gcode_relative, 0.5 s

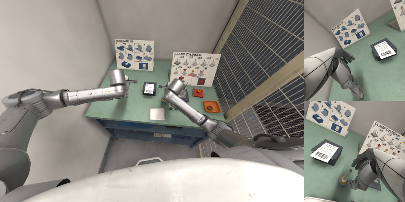R 624 -205 132, 6 17 -98, 93 -37 0, 43, tips 14 20 134, 26 80 136, 7 79 135, -10 44 71. L 643 82 209, 0 0 -100, -100 0 0, 104, tips 9 10 133, 25 -112 135, 6 -113 135, -11 -113 131. Base. Camera 128 -12 755, 57 -9 -82, -16 -99 0

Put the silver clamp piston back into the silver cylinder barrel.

T1 G91 G1 X4.9 Y8.5 Z26.2 A-8.4 B3.0 C6.5 S25.5
T1 M100 (thumb) 0.5 6.4 -0.3
T1 M100 (index) 0.0 -6.3 -0.4
T1 M100 (middle) 0.0 -5.5 -0.5
